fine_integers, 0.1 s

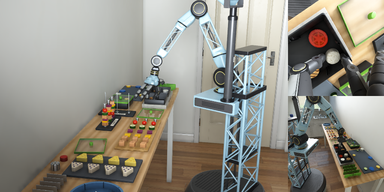R 512 274 932, 3 24 -97, 12 96 24, 42, tips 0 -44 176, 30 121 161, 0 22 191, -30 117 163. Base. Camera -1099 2315 1688, 61 -75 -27, -77 -63 0
51243,27366,93216,1855,30987,3749,4237,0,-4375,17607,3034,12079,16057,0,2192,19079,-3034,11724,16337,0,0,0

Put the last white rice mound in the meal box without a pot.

51243,27360,93206,1854,30983,3752,4899,0,-5175,17707,3034,12254,15979,0,2081,19075,-3034,12023,16037,7,0,1
